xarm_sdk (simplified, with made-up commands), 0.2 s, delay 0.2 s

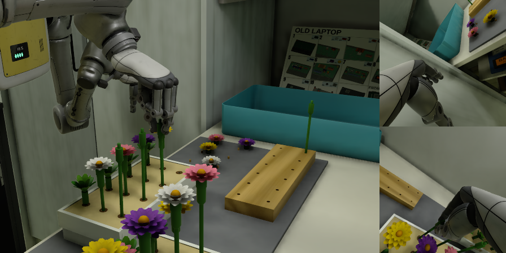R 562 -292 192, 6 -4 -100, 93 -37 7, 1, tips 16 38 135, 17 62 136, 7 48 72, -11 45 63. L 396 207 71, 11 37 -92, -95 -24 -21, 104, tips 9 10 133, 25 -112 135, 6 -113 135, -11 -113 131. Base. Camera 769 -1013 459, -19 92 -34, 98 20 -1
right.set_servo_cartesian([562.5, -291.7, 192.5, 176.1, 0.9, 68.0])
right.set_gripper_position(8)
right.move_thumb(16.4, 38.0, 134.9)
right.move_index(17.0, 62.2, 136.2)
right.move_middle(6.7, 48.2, 71.6)
right.move_ring(-10.7, 45.5, 63.2)
left.set_servo_cartesian([395.9, 206.5, 70.9, -167.3, 19.0, -71.7])
left.set_gripper_position(850)
left.move_thumb(8.8, 9.9, 133.1)
left.move_index(24.9, -112.4, 134.9)
left.move_middle(6.5, -112.6, 135.3)
left.move_ring(-11.3, -113.3, 131.3)
base.move(0.0, 0.0, 0.0)

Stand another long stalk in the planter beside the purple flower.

right.set_servo_cartesian([562.6, -291.1, 192.6, 176.1, 0.9, 68.0])
right.set_gripper_position(39)
right.move_thumb(15.7, 34.7, 134.9)
right.move_index(16.5, 65.4, 136.2)
right.move_middle(6.7, 48.1, 71.5)
left.set_servo_cartesian([396.1, 206.6, 70.8, -167.3, 19.0, -71.7])
base.move(-0.1, 0.0, 0.0)
